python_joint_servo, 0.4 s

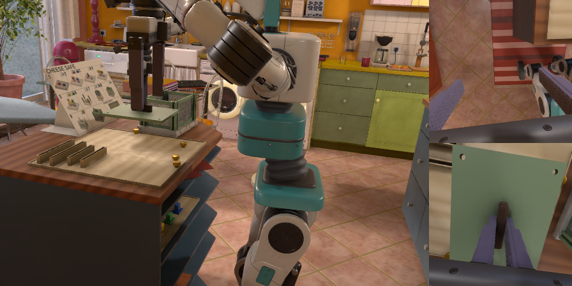R joints 112 26 -111 88 -70 81 61, 501 -125 1019, 1 0 -100, -8 -100 0, 15. L joints 151 76 -114 115 -61 115 -137, 310 370 1170, 0 0 -100, 0 -100 0, 128. Torso joints 393. Base. Camera 38 1182 1356, 14 -94 -32, -98 -16 5
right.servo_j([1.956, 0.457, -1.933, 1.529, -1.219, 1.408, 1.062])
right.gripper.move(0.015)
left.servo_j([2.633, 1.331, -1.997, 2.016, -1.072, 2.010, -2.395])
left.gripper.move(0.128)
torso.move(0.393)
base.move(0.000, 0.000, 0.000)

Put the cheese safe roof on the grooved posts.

right.servo_j([2.026, 0.582, -1.905, 1.552, -1.192, 1.506, 0.744])
right.gripper.move(0.007)
left.servo_j([2.635, 1.328, -1.996, 2.012, -1.069, 2.013, -2.395])
torso.move(0.391)
